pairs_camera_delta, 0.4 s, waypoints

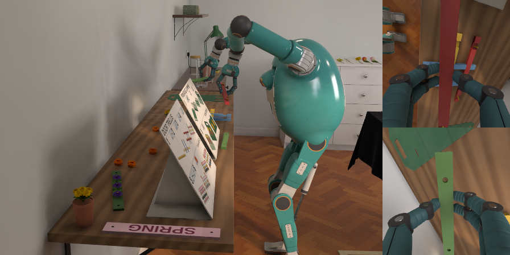R 78 -306 2639, -41 82 40, 77 55 -32, 16, tips 0 -17 144, 12 17 146, -12 16 146. L 174 -187 2210, -24 90 35, -97 -22 -10, 16, tips 0 17 145, 12 -17 146, -12 -17 146. Base. Camera 582, 1 -96 -27

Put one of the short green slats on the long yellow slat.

R: position x=+0 y=-1 z=+0 rotation rx=+0.0 ry=+0.0 rz=+0.1 grip=-15 thumb thumb_x=+0 thumb_y=+20 thumb_z=-9 index index_x=+0 index_y=-17 index_z=-7 middle middle_x=+0 middle_y=-18 middle_z=-7 | L: position x=+14 y=+71 z=+136 rotation rx=-6.0 ry=+9.7 rz=-9.9 grip=-15 thumb thumb_x=+0 thumb_y=-18 thumb_z=-8 index index_x=+0 index_y=+15 index_z=-6 middle middle_x=+0 middle_y=+14 middle_z=-5 | base forward=+0 left=+0 turn_left=+0.0
